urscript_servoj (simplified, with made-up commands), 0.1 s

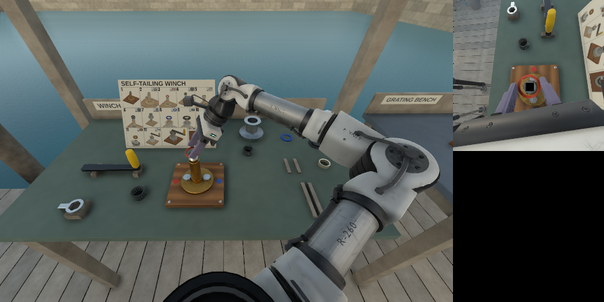R joints 64 103 -83 107 -47 72 -56, 693 55 183, -6 57 -82, 99 11 0, 46. Torso joints 593. Base. Camera 253 -8 571, 73 -7 -68, -10 -99 0
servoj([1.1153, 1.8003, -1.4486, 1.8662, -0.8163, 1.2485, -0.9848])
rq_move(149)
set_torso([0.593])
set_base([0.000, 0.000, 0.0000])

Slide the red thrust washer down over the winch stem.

servoj([1.1176, 1.7867, -1.4659, 1.8750, -0.8322, 1.2356, -0.9898])
rq_move(172)
